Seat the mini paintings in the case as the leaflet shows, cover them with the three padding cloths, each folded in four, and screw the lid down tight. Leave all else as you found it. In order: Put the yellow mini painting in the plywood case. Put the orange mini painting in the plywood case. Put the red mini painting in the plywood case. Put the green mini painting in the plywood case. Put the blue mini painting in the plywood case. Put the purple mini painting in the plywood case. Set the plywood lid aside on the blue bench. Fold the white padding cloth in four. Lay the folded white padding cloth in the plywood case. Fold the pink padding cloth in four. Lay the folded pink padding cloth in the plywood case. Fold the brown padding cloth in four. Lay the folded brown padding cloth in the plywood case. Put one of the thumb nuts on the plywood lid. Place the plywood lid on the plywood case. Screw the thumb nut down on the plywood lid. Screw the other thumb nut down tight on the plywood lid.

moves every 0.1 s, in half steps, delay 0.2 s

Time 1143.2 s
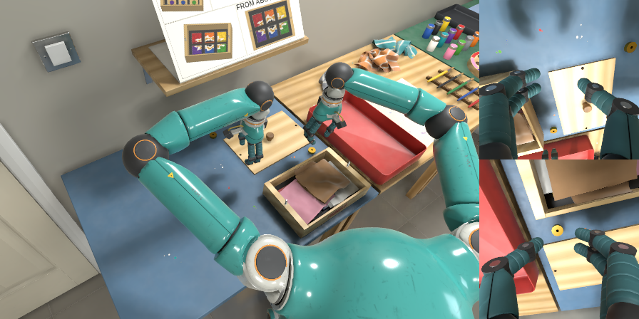C551 R573685432500600500410500457042t500470645i512529647m488528647e638640401 L511679409493599512461486591050t500534645i512467647m488467647e456626358

R497534508500490500500 L503508516503488499500
R497528508502494501500 L502506513503490499500
R499524504502494501500 L503506510501492498500
R499520502 L502506507500494500500
R499510502500498500500 L501504504
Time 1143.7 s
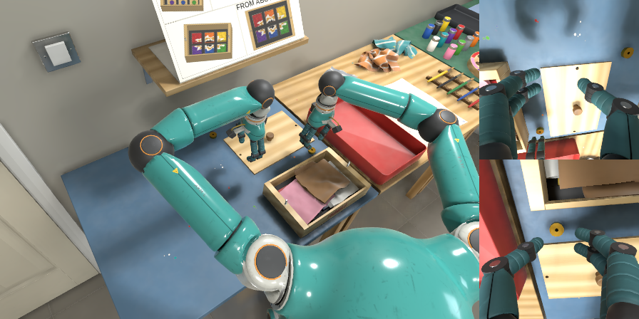C551 R571695435500600500416500446042t500470645i512529647m488528647e636644402 L512682414492599512450486586050t500534645i512467647m488467647e458627361

hold
hold
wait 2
R502506501
R505512504499500502500
R507518505
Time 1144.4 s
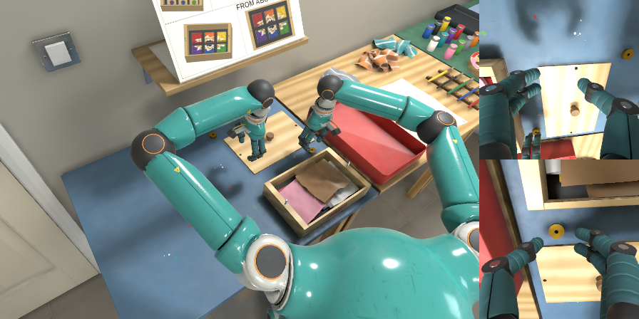C551 R571697435500600500417501444042t500470645i512529647m488528647e636646402 L512683415492599512448486584050t500534645i512467647m488467647e458627362

R505520504
R503520503
R502520501
R500520500
R500518500
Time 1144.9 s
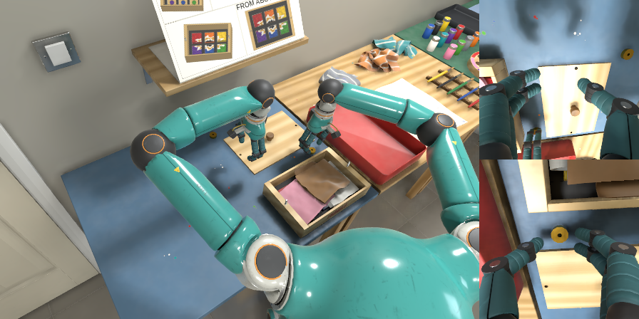C551 R572702436500600500417500444042t500470645i512529647m488528647e638648403 L512683415492599512448486584050t500534645i512467647m488467647e458627362

R500514500
R500510500
hold
hold
hold
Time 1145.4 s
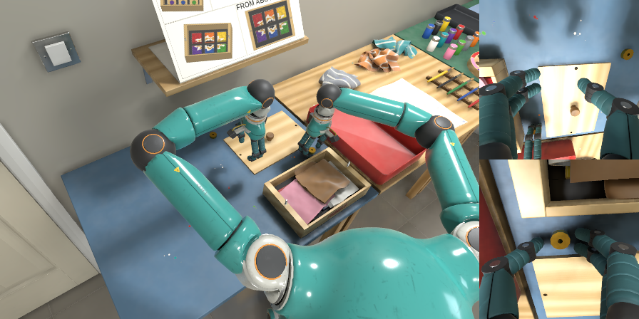C551 R572706436500600500417500444042t500470645i512529647m488528647e638651403 L512683415492599512448486584050t500534645i512467647m488467647e458627362

Rt500505500i500494500m500495500
hold
Rm500495500
Rt500505500i500494500m500495500
Ri500494500m500495500
Rt500504500i500494500m500495500
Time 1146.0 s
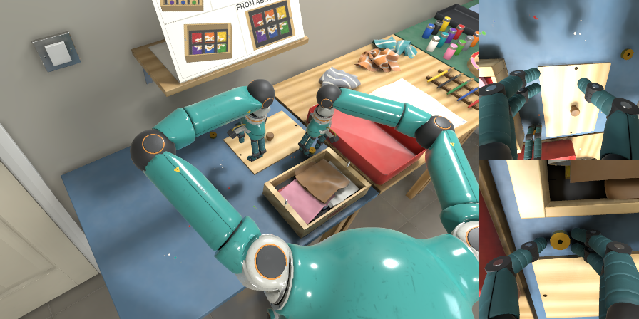C551 R572706436500600500417500444032t500475645i512524647m488524647e638651403 L512683415492599512448486584050t500534645i512467647m488467647e458627362

Rt500504500i500494500m500495500
Rt500504500i500494500m500495500
Rt500499500i500499499m500495500
Rt500499500m500495500
Rm500495500
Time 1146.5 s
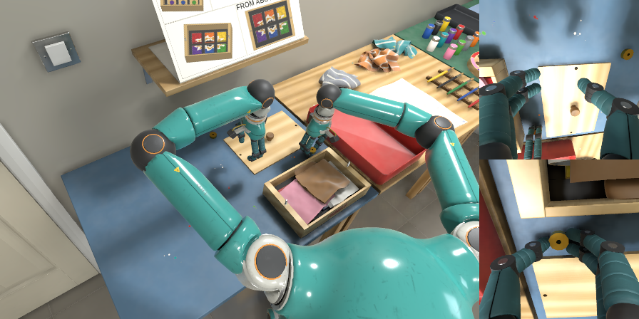C551 R572706436500600500417500444020t500479646i512517648m488516647e638651403 L512683415492599512448486584050t500534645i512467647m488467647e458627362

Rm500495500
Rm500499500
Rt500504499i500498500m500498499
Rt500507498i500496499m500496498
Rt500507498
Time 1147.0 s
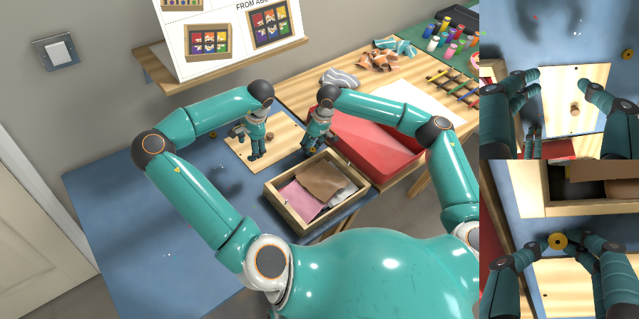C551 R572706436500600500417500444020t500478646i512517646m488512647e638651403 L512683415492599512448486584050t500534645i512467647m488467647e458627362

Rt500507498i500495499m500494498
Ri500494498
Rt500507497
Rt500508498
hold
hold
